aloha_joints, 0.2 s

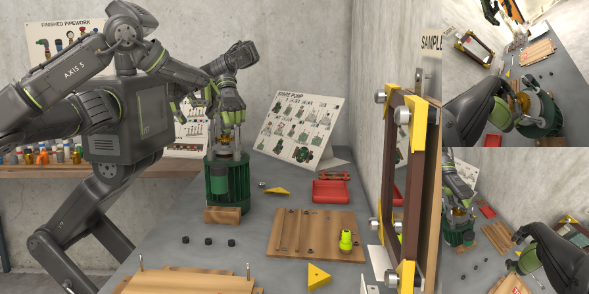R joints 118 84 -82 115 118 -74 6, 373 -282 345, 1 25 -97, 81 56 15, 43, tips 15 18 124, 24 75 125, 6 76 126, -10 40 66, -22 40 60. L joints 117 40 -98 133 87 -49 40, 332 7 232, 3 -6 -100, -49 87 -7, 1, tips 21 -35 105, 18 -58 109, 6 -43 64, -10 -41 57, -21 -41 52. Torso joints 325. Base. Camera 723 -1034 487, -36 90 -25, 93 36 -5
[2.038, 0.702, -1.709, 2.318, 1.512, -0.857, 0.704, 0.01, 0.021, -0.035, 0.105, 0.018, -0.058, 0.109, 0.006, -0.043, 0.064, -0.010, -0.041, 0.057, -0.021, -0.041, 0.052, 2.060, 1.474, -1.430, 2.009, 2.059, -1.297, 0.107, 0.44, 0.015, 0.018, 0.124, 0.024, 0.075, 0.125, 0.006, 0.076, 0.126, -0.010, 0.040, 0.066, -0.022, 0.040, 0.060, 0.325, 0.000, 0.000, 0.000]

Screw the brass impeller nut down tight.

[1.866, 0.727, -1.596, 2.216, 1.769, -0.847, 0.123, 0.00, 0.021, -0.057, 0.091, 0.023, -0.036, 0.091, 0.006, -0.044, 0.063, -0.010, -0.041, 0.057, -0.021, -0.042, 0.051, 2.059, 1.476, -1.431, 2.010, 2.059, -1.295, 0.105, 0.44, 0.015, 0.018, 0.124, 0.024, 0.075, 0.125, 0.006, 0.076, 0.126, -0.010, 0.040, 0.066, -0.022, 0.040, 0.060, 0.326, 0.000, 0.000, 0.000]
